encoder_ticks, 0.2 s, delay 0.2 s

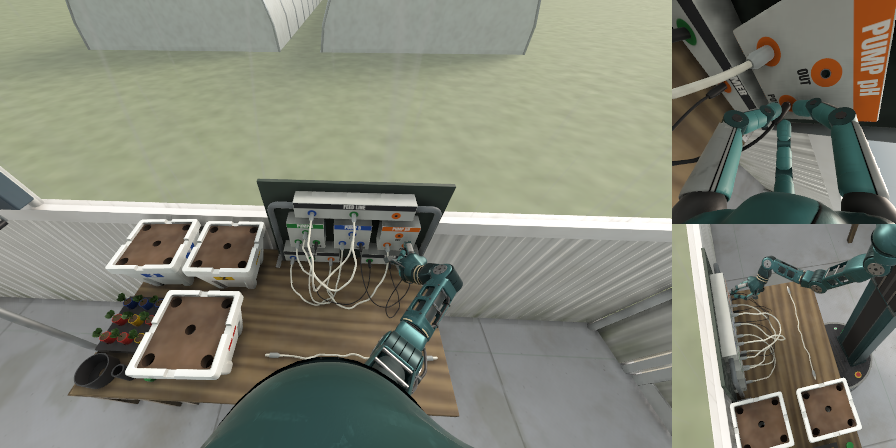R joints 47 28 64 44 -85 -5, 584 -316 951, 88 -17 -43, 14 -79 60, 16, tips 0 -13 154, 18 10 152, -13 8 151. Torso joints 765. Base. Camera 107 -7 1659, 67 -7 -74, -10 -100 0
2582,2369,2781,2543,1086,1989,16,0,-13,154,18,10,152,-13,8,151,765,0,0,2048

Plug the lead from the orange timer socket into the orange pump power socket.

2612,2341,2691,2680,1207,1790,31,0,-22,152,20,12,153,-21,12,153,765,0,0,2048
